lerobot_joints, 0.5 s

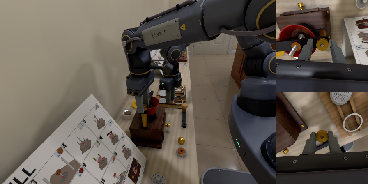R joints -23 34 -5 104 -21 51 59, 437 -95 880, 0 0 -100, -43 -90 0, 26. L joints -9 37 16 79 -29 75 -159, 516 100 973, 0 0 -100, 20 98 0, 39. Torso joints 460. Base. Camera 394 531 1285, 26 -83 -50, -96 -25 -9
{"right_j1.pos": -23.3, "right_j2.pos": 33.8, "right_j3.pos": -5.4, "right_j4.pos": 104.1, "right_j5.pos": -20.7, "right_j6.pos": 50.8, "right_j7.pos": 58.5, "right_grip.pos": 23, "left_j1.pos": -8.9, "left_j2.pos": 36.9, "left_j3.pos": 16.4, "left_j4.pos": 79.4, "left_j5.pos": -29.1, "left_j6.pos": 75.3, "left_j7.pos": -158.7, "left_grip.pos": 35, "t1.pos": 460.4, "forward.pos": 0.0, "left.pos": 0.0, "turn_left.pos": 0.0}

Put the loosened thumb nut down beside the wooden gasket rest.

{"right_j1.pos": -29.9, "right_j2.pos": 39.7, "right_j3.pos": -16.5, "right_j4.pos": 106.1, "right_j5.pos": -13.4, "right_j6.pos": 41.9, "right_j7.pos": 93.8, "right_grip.pos": 15, "left_j1.pos": -8.9, "left_j2.pos": 36.8, "left_j3.pos": 16.4, "left_j4.pos": 79.4, "left_j5.pos": -29.1, "left_j6.pos": 75.2, "left_j7.pos": -158.7, "left_grip.pos": 35, "t1.pos": 460.4, "forward.pos": -0.1, "left.pos": 0.0, "turn_left.pos": 0.0}
